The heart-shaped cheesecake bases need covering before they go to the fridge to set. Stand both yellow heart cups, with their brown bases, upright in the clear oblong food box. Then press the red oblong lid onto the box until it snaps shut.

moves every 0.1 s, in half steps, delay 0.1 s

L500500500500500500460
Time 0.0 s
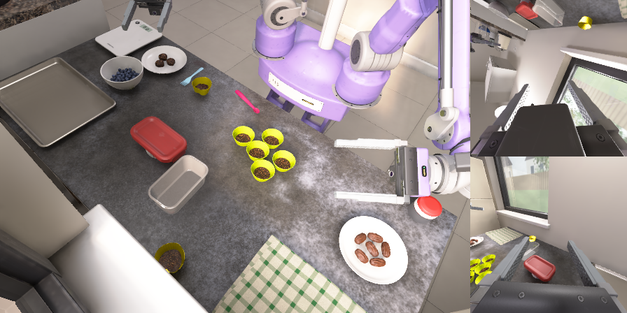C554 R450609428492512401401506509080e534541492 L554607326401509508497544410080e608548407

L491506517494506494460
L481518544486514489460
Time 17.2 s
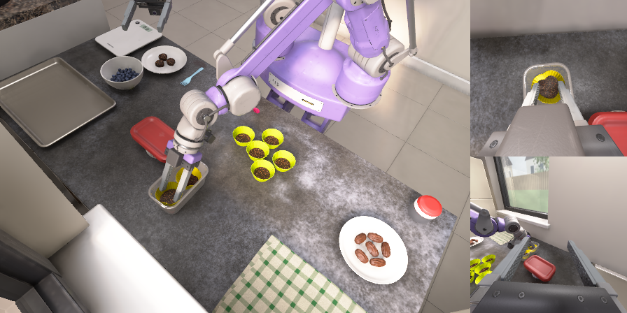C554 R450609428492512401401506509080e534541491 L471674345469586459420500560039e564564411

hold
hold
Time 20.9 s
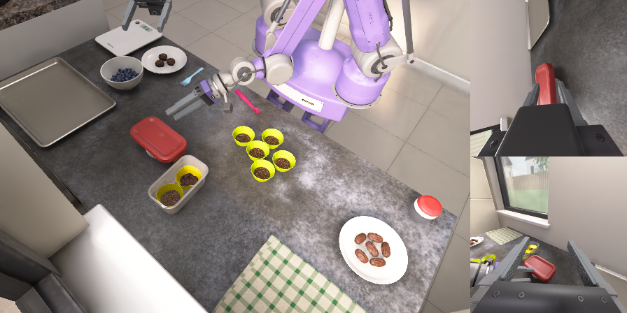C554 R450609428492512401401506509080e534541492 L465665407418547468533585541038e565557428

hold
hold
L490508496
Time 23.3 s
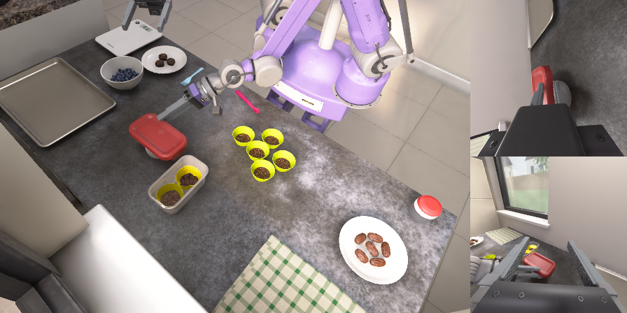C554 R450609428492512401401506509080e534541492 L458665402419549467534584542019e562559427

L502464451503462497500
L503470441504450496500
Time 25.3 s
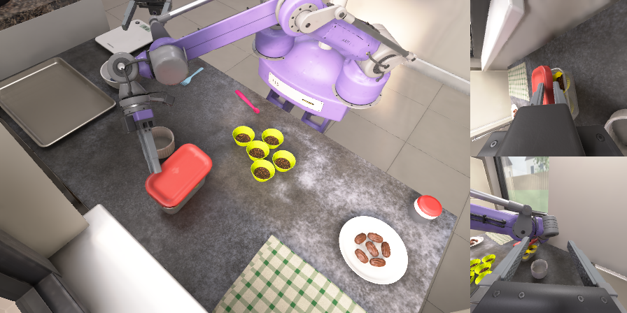C554 R450609428492512401401506509080e534541491 L465655350529566431447571546018e543585420

hold
L499510501
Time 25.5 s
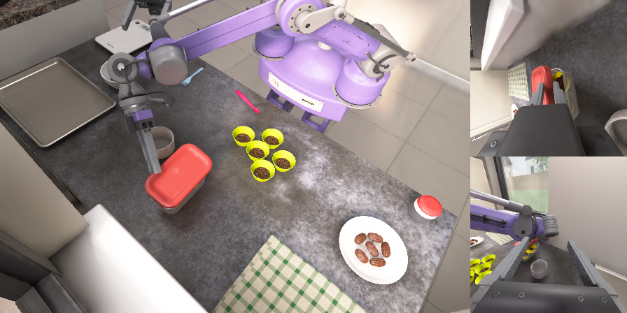C554 R450609428492512401401506509080e534541491 L465656350529566431447571546018e543585420

L499520501499502499500
L497522500
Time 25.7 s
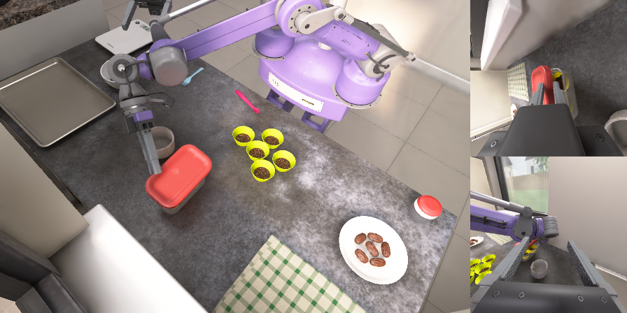C554 R450609428492512401401506509080e534541492 L465657350529566431447571546018e543585420

L497520503
L499512510
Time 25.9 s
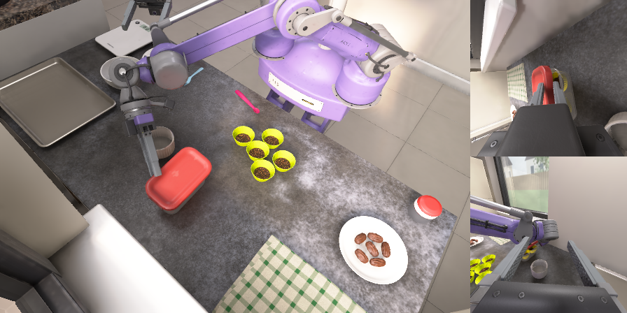C554 R450609428492512401401506509080e534541491 L464659350529565430448572546018e542586420

L498504516499500501500
L499502513496500504500
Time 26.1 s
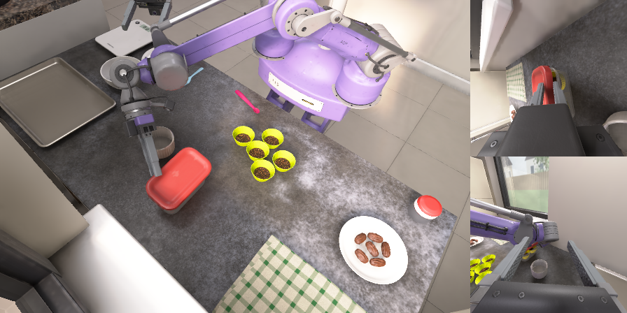C554 R450609428492512401401506509080e534541492 L464660352529565430448572546018e541587420

L499504507491498503500
L496508504489498497500
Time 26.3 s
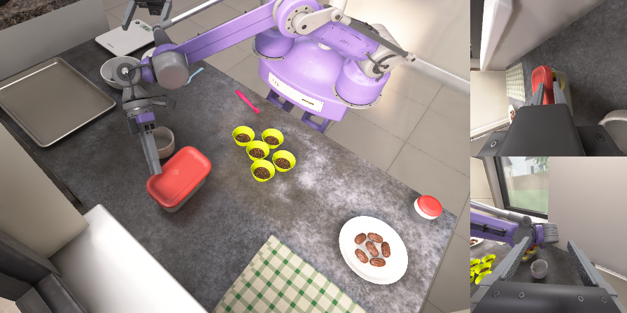C554 R450609428492512401401506509080e534541492 L464661353528564428447572544018e542586421

L496514504486498491500
L494516506485498487500
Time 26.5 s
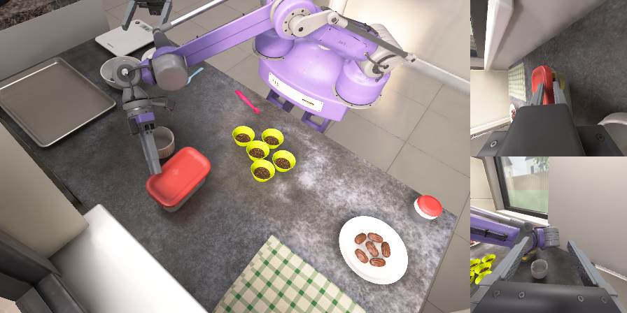C554 R450609428492512401401506509080e534541492 L464662353529560426448575540018e540588422

L494518506486500483500
L497518503490500484500
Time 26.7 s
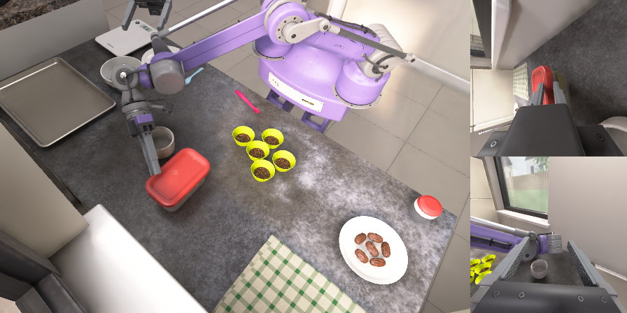C554 R450609428492512401401506509080e534541492 L463664354533554422452580535018e538593422

L499516501493500490500
L500508500496500496500
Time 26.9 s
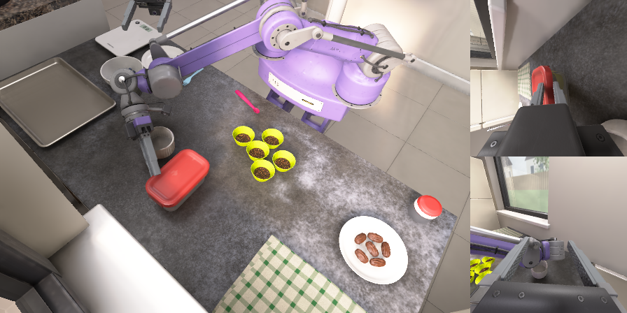C554 R450609428492512401401506509080e534541492 L463666354536550421456584533019e536598423

L500502500499500499500
hold
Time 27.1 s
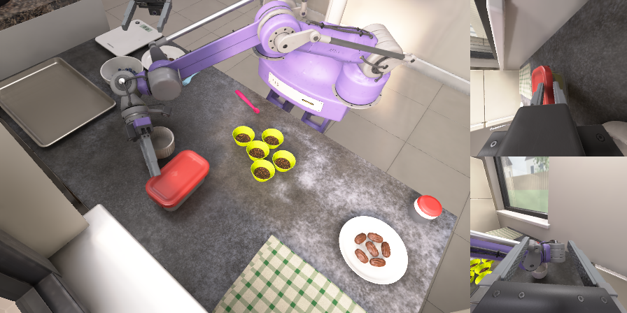C554 R450609428492512401401506509080e534541491 L463666354536548420457585532019e535600423

hold
L500500500500500500513
hold
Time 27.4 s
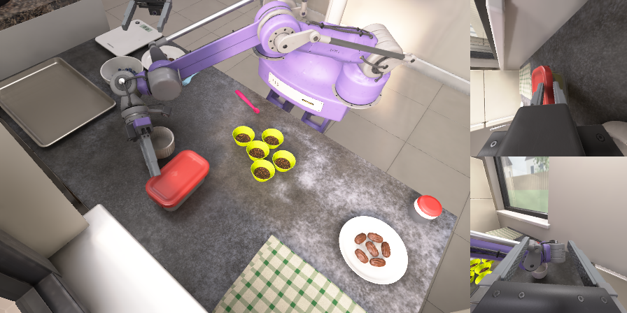C554 R450609428492512401401506509080e534541492 L463666354536548420457585532018e535600423

hold
hold
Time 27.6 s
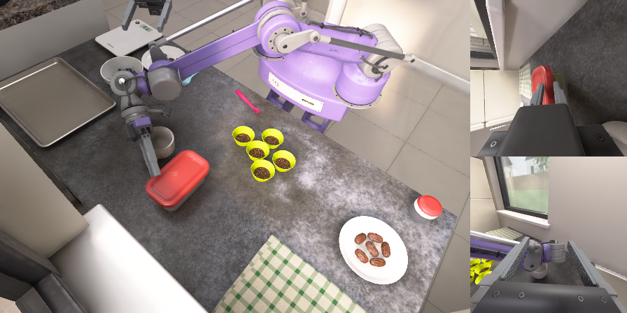C554 R450609428492512401401506509080e534541491 L463666354536548420457585532027e535600423

L499496504
L496488510
